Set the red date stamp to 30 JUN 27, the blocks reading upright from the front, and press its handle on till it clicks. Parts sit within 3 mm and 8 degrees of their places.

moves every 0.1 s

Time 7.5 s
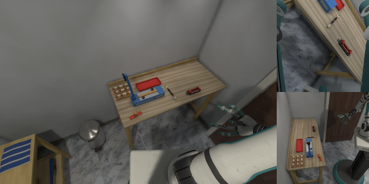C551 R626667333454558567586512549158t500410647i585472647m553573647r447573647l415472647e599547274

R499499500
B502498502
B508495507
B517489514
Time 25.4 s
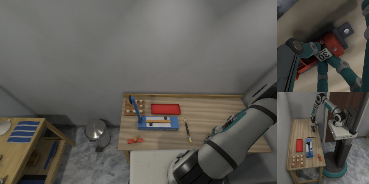C551 R651742331501600497503503600018t500481647i589471645m509513645r490513646l411471646e617586308

Rt500498500m503503501r498503500
Rt500497500m504503501
Rt500498500
Rt500500499r499500500
Rt500501500
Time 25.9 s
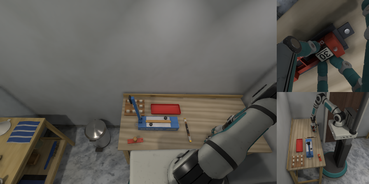C551 R651742331501600497502503600025t500479646i589471645m511516646r488516646l411471646e617587308

R500499499m502500500
Rt500498500i504499498m504502500r499502500l496499498
R500499499t500498500i513496492m504503500r499503500l487496492
R499497499i516495490m504504501l483495490
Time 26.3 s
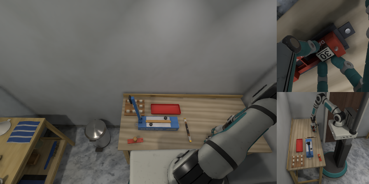C551 R652742331501600497502503600028t500478646i593469643m513517646r487517646l407469643e617587308

R499488499i515495490l485495490
R498479501i511497492m502502501l488496491
R492473509i508498493m500500501l495499495
R485473519m498499500
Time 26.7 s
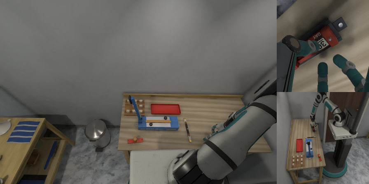C551 R650733334501600498502502600031t500477646i610464632m516520647r486518646l392465633e614581308

R475480530i504499497l496499496
R469489538
R465496542500500499500
R464498542
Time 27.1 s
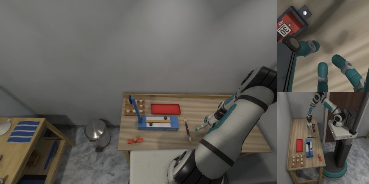C551 R639729348502600497503503600030t500477646i613463629m514519647r486518646l392465633e604577316

R464499541
R464498541501500500500l498499498
R463498540
R462498540501499499500
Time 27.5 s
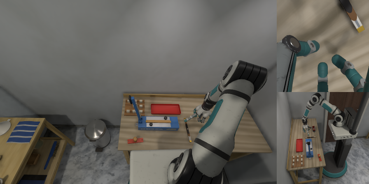C551 R621729368503600497502503600030t500477646i613463629m514519647r486518646l392465634e594578325

R461498539501499499500l495498495
R461498538501500499500
R460499537l497499498
R460498537501500499500l497499498
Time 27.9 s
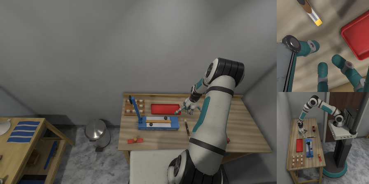C551 R604729384504600498502502600030t500477646i613463629m514519647r486518646l390464632e582580333

R458498536l497499497
R457498534501499500500
R456498532501499500500l498500498
R456498530l497499497
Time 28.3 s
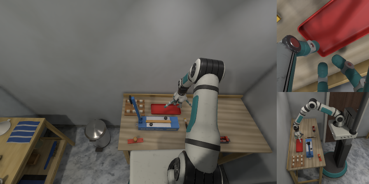C551 R586728399506600499501501600030t500477646i613463629m514519647r486518646l389464631e570584338

R454498528501500499500
R453498526
R450498520
R448498514501500500500
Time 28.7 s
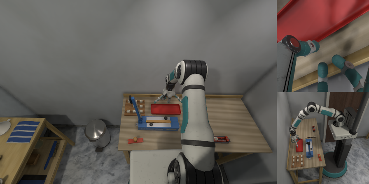C551 R565728409507600499502501600030t500477646i613463629m514519647r486518646l388464630e558588342

R446498505
R446499497
R447498489
R449498484
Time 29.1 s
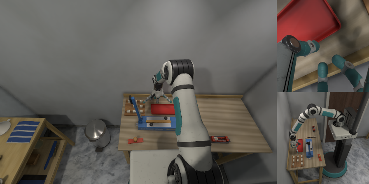C551 R542727407507600500502500600030t500477646i613463629m514519647r486518646l388463630e545587342

R451499478
R452499475
R456499474
R460499476
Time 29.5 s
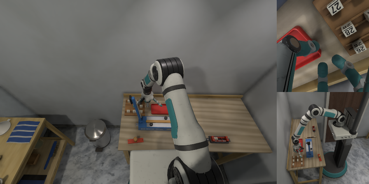C551 R522727397507600500502500600030t500477646i613463629m514519647r486518646l388463630e533583339

R467501479
R473501484
R481502488
R487502491
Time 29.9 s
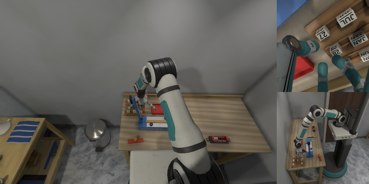C551 R511728391507600500502500600030t500477646i613463629m514519647r486518646l388463630e526582336

R494501495
hold
R501499499
hold
R501501499
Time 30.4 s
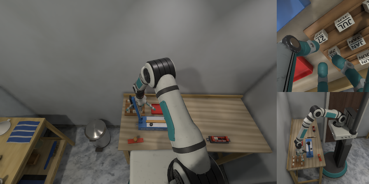C551 R510729391507600500502500600030t500477646i613463629m514519647r486518646l388463630e525582336

R501506497
R501512496
R501517495
R501520496
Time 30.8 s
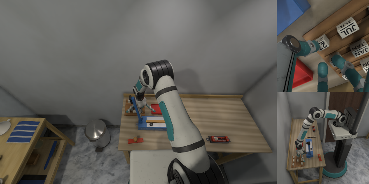C551 R510735389507600500502500600030t500477646i613463629m514519647r486518646l388463630e524586337

R501518498
R501515498t500502500m498498500r501499500l499500499
R501510499t500505500m496495500r503496500
R500505499t500508500m495493500r505494500
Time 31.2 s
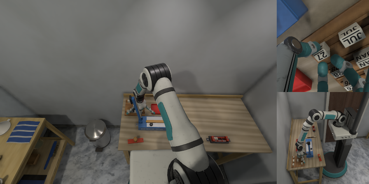C551 R510741389507600500502500600024t500481646i613463629m512516647r488516646l389464631e523591339

R501502499t500505500m497495500r506492500
R501500499t500505500m496495499r503496500
Rt500504498m498497498r501498498
Rt500510494i497501503m495493495r503495495l501500500
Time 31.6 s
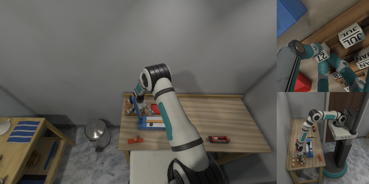C551 R510741389507600500502500600017t500483647i613464629m509514647r491514647l389464631e523591339

R501498499t500515490i494502505m493489492r506490492l504501503
R501490499t500515491i494502506r506489493l506502505
R501481502i494502505m494489493l505502504
R503473510i494502505l503501502
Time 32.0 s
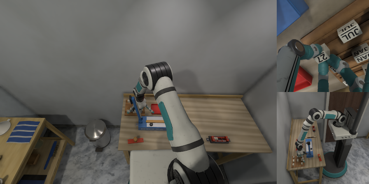C551 R510738389507600500501500600015t500484646i607466635m508513646r492513645l398467639e524589338

R509470517i494502505
R522470519i494502504m495488494r505489494
R536474515l498499499
R546479506
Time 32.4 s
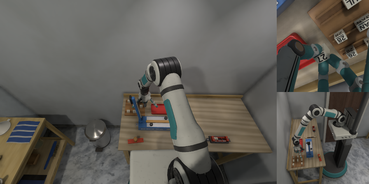C551 R521725397507600500501500600015t500484646i599468640m509513646r492513646l402468641e530582337

R550484496i496501502m495488493r504489494
R551488489i495502503
R551491485i494502503
R551494482
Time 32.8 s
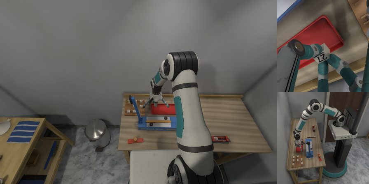C551 R542720393506600500501500600015t500484646i593470643m508513646r491513646l400467640e542574336

R550495479i496501502m496488493l501500500
R549496478i496501502r504489494
R549497477l502501501
R549498476l504502503
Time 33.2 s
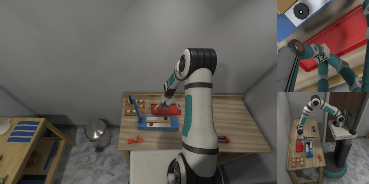C551 R563719384506600500501500600015t500484646i589471645m509513646r491513646l402468641e554569333

R549498476r503489494l505502503
R548498476
R548498475l501500500
R548499475l501500500
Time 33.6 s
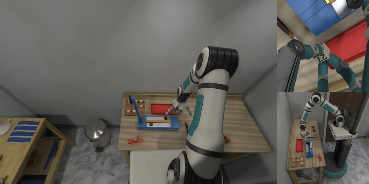C551 R583719374506600500501500600015t500484646i589471645m508513646r491513645l406470643e566566329

R547500474m497488494l502501501
R547500475
R547500475l503501501
R547500475
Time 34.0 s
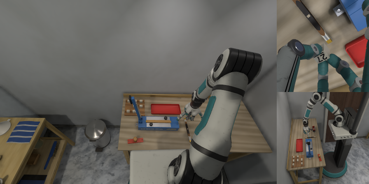C551 R604719363506600500501500600015t500484646i589471645m509513646r491513645l409471645e579565324

R547501474
R547502474
R547503475
R547503475
